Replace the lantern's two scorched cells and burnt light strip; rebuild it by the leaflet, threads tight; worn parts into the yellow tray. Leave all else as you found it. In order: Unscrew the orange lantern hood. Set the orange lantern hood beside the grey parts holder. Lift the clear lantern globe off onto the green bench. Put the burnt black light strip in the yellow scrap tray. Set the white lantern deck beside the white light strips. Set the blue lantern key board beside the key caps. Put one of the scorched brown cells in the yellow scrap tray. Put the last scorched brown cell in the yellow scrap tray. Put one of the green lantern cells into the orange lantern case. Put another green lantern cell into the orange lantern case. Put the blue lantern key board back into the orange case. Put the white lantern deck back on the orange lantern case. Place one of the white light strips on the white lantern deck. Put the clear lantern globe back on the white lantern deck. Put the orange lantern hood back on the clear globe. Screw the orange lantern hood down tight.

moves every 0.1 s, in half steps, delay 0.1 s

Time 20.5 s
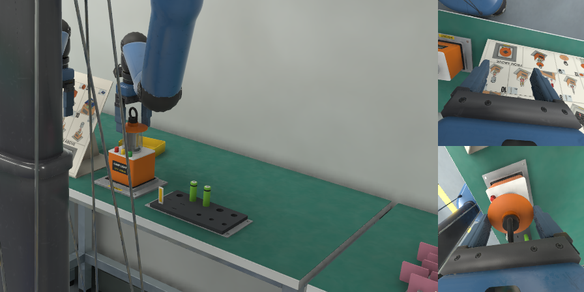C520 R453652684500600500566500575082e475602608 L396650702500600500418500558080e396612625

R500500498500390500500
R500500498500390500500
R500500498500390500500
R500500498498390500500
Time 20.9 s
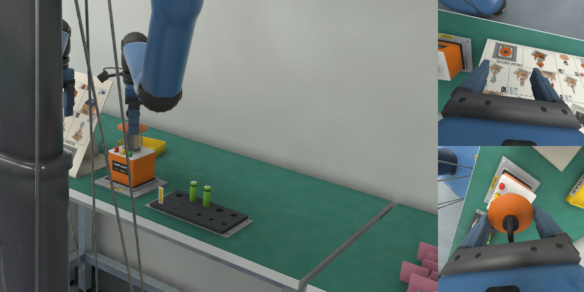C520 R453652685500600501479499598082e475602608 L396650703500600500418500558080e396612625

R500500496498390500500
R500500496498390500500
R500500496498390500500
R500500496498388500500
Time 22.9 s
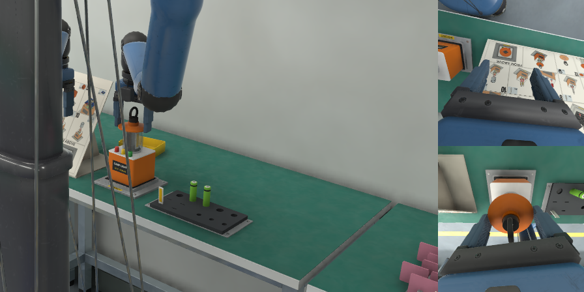C520 R452652684500600500595500469082e475602608 L396650702500600500418500558080e396612625

R504500500500436500500
R502500500500478500500
hold
hold
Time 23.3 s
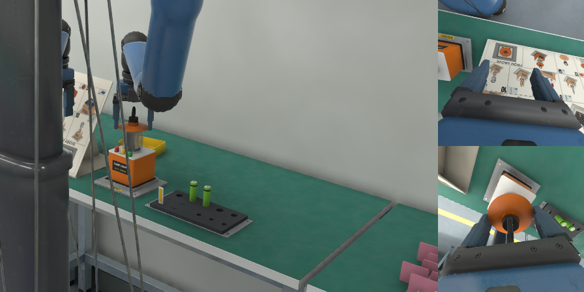C520 R452652684500600500600500508085e475602608 L396650702500600500418500558080e396612625

hold
R500500500500508500500
R500500498500546500500
R500500498500588500500
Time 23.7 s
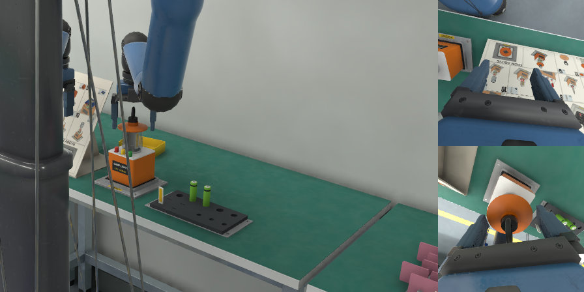C520 R453652684500600500600500501094e475602608 L396650702500600500418500558080e396612625

R500500500500606500500
R500498500500610500500
R500498500500610500500
R500500500500610500500
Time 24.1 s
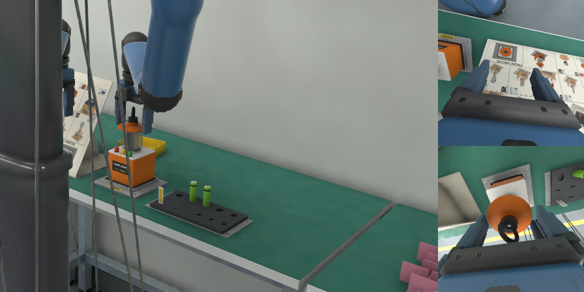C520 R453652684500600500570500429094e475602608 L396650702500600500418500558080e396612625

R500500500500610500500
R500500500500610500500
R500500500500610500500
R500500500500610500500
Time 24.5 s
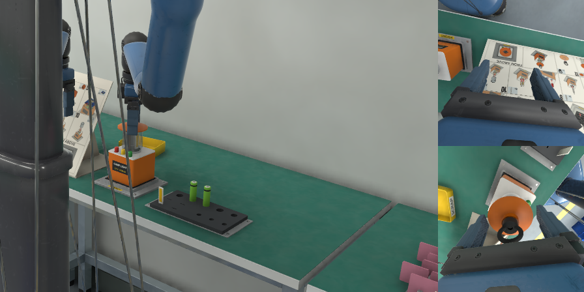C520 R453652684500600500495500400094e475602608 L396650702500600500418500558080e396612625

R500500500500610500500
R500500500500610500500
R500498500500610500500
R500498500500610502500
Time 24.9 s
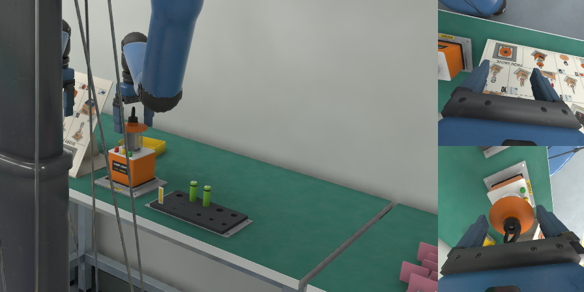C520 R453652684500600500422500437094e475602608 L396650702500600500418500558080e396612625

R500500500500610502500
R500500498500610500500
R500500498500612500500
R500500500500610500500
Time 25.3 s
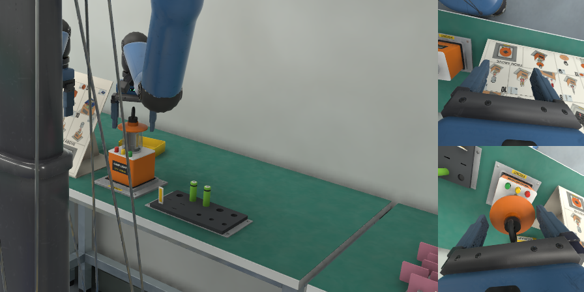C520 R453652684500600501401500516094e475602608 L396650702500600500418500558080e396612625

R500500500500610500500
R500498500500610500500
R500498500500610500500
R500498500500610500500
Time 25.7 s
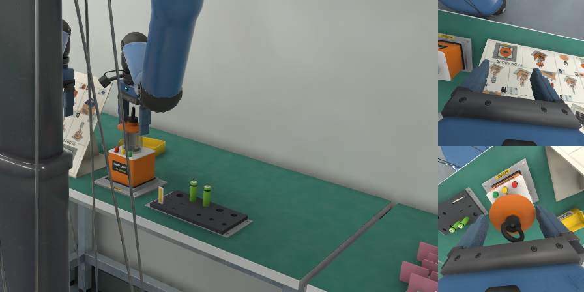C520 R453652684500600500446500584094e475602608 L396650702500600500418500558080e396612625

R500500500500610500500
R500500500500610500500
R500500500500610500500
R500500498500610500500
